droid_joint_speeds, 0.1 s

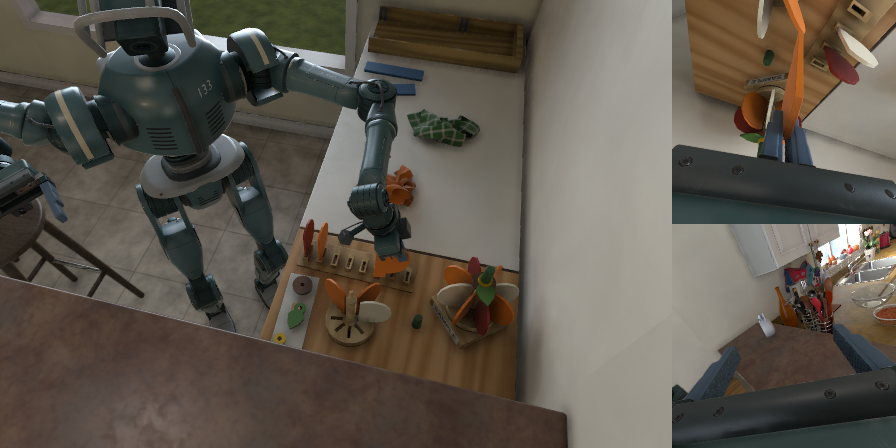R joints 50 127 -23 143 50 -25 -91, 400 -333 1367, 99 7 -9, 6 -99 -15, 110. L joints 90 36 -87 77 -114 95 -84, 598 284 1066, 22 33 -92, -83 55 0, 5. Torso joints 469. Base. Camera 1001 -129 1967, -50 30 -81, 52 85 0

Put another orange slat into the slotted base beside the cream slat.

[0.00, 0.00, -0.01, 0.00, 0.00, 0.00, 0.00, 0.00, 0.06, -0.11, 0.01, -0.03, 0.04, -0.16, -0.61, 1.00, 0.000, 0.000, 0.000, 0.00]
